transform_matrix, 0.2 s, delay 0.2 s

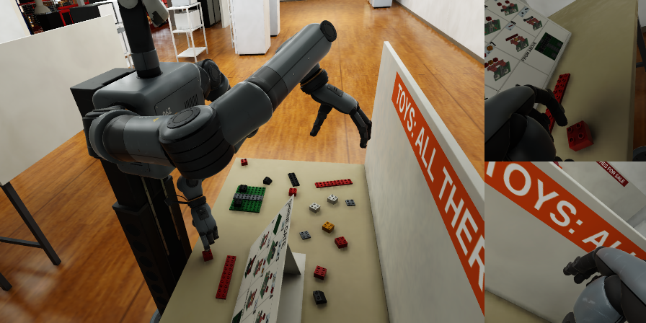R 537 50 1238, 0 0 -100, 100 0 0, 96, tips 17 -13 122, 29 106 123, 6 107 125, -18 107 121. L 134 -38 808, -1 0 -100, -78 63 1, 26, tips 17 -17 107, 27 -75 109, 6 -44 74, -13 -40 67. Base. Camera 590 -631 1606, -36 76 -55, 92 37 -9
right matrix: 0.000 1.000 0.000 0.537 1.000 0.000 -0.001 0.050 -0.001 0.000 -1.000 1.238; gripper: 0.096; thumb: 0.017 -0.013 0.122; index: 0.029 0.106 0.123; middle: 0.006 0.107 0.125; ring: -0.018 0.107 0.121
left matrix: -0.626 -0.779 -0.009 0.134 -0.780 0.626 -0.002 -0.038 0.007 0.006 -1.000 0.808; gripper: 0.026; thumb: 0.017 -0.017 0.107; index: 0.027 -0.075 0.109; middle: 0.006 -0.044 0.074; ring: -0.013 -0.040 0.067
base: 0.000 0.000 0.000

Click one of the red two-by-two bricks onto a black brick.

right matrix: 0.000 1.000 0.000 0.537 1.000 0.000 0.000 0.050 0.000 0.000 -1.000 1.238
left matrix: -0.626 -0.779 -0.010 0.133 -0.780 0.626 -0.002 -0.042 0.007 0.006 -1.000 0.803; thumb: 0.016 -0.017 0.108; ring: -0.013 -0.040 0.066
